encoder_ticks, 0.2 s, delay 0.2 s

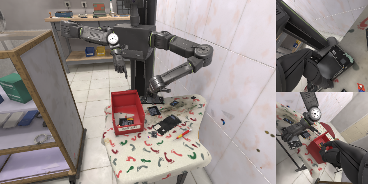R joints 106 24 -98 131 -114 65 -110, 365 49 746, -1 -3 -100, 70 71 -3, 0, tips 28 65 80, 24 92 102, 4 34 54, -8 31 49, -18 32 46. L joints 85 66 -113 117 112 -73 -118, 315 242 572, 8 -8 -99, 91 40 4, 70, tips 13 3 104, 17 -80 106, 3 -80 105, -11 -81 102, -23 -75 92. Torso joints 439. Camera 1027 434 1127, -76 -32 -56, -39 92 0
3254,2319,930,3536,753,2784,798,0,28,65,80,24,92,102,4,34,54,-8,31,49,-18,32,46,3020,2804,758,3379,3321,1218,711,70,13,3,104,17,-80,106,3,-80,105,-11,-81,102,-23,-75,92,439

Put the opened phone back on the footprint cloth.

3255,2320,930,3536,753,2784,798,0,28,66,80,24,92,102,4,34,54,-8,31,49,-18,32,45,3025,2806,763,3382,3330,1208,713,55,14,-23,104,17,-70,107,3,-74,105,-11,-77,102,-23,-77,91,439
